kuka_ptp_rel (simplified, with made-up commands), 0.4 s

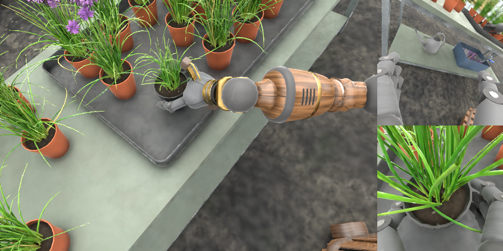R joints 13 33 95 -6 -65 137, 650 -559 789, 63 -55 -55, -65 -76 0, 99, tips 0 -59 145, 23 58 147, 0 58 147, -23 58 147. L joints 25 33 59 100 -80 30, 645 346 752, 42 -84 -34, -72 -53 44, 126, tips 0 76 145, 23 -74 147, 0 -74 147, -23 -74 147. Torso joints 614. Camera 589 -128 1379, 5 -47 -88, -99 8 -10

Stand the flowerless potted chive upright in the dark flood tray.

R: PTP_REL {A1 -3.68, A2 1.50, A3 9.66, A4 0.50, A5 -6.80, A6 1.70}
R: GRIP(126.1)
R: SET_thumb({thumb_x 0.0, thumb_y -7.2, thumb_z 0.4})
R: SET_index({index_x 0.0, index_y 8.5, index_z -0.5})
R: SET_middle({middle_x 0.0, middle_y 8.9, middle_z -0.6})
R: SET_ring({ring_x 0.0, ring_y 8.9, ring_z -0.6})
L: PTP_REL {A1 0.02, A2 -0.01, A3 -0.05, A4 -0.01, A5 -0.01, A6 -0.02}
